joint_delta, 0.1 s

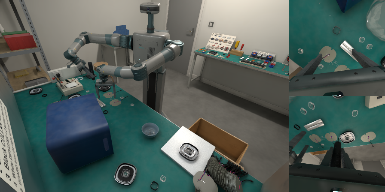R joints 104 89 -114 111 -61 92 69, 342 -463 213, -37 43 -83, -76 -66 0, 33. L joints 80 -16 -101 82 82 -81 -50, 444 -244 100, 0 0 -100, 50 -87 -1, 128. Torso joints 727. Base. Camera 1261 455 825, -76 -32 -57, -40 92 2

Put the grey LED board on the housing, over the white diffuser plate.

R501500501501500501501491 L500500500501500500501500 B464455451
